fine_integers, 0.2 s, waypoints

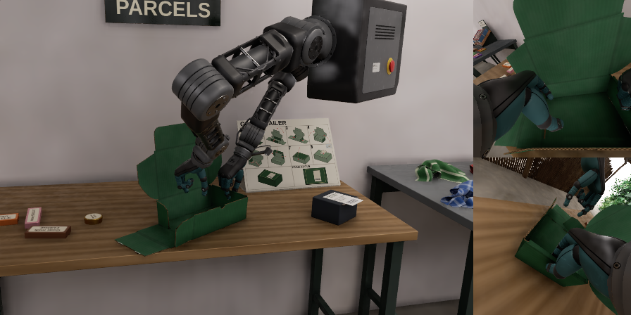R 370 74 68, 8 -3 -100, 10 99 -2, 0, tips 17 40 123, 16 58 124, 7 45 63, -10 43 56. L 376 257 130, 5 -31 -95, -98 -21 1, 33, tips 15 -11 125, 15 -76 126, 6 -44 74, -10 -40 66. Base. Camera -553 1281 597, 58 -78 -25, -80 -60 3
37010,7350,6763,1595,30584,-413,0,1653,3960,12259,1599,5758,12432,680,4491,6338,-995,4317,5636,37560,25677,13041,22659,-18303,3518,3311,1528,-1148,12482,1544,-7556,12567,604,-4362,7444,-992,-4009,6630,0,0,0

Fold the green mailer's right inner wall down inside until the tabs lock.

37028,7352,6781,1607,30579,-427,9,2090,7068,10620,2310,2490,10553,677,4494,6325,-994,4271,5662,37936,24275,12881,21139,-18824,4222,2553,1531,-1589,12433,1544,-7185,12516,605,-4364,7437,-962,-4044,6597,-5,-7,-1
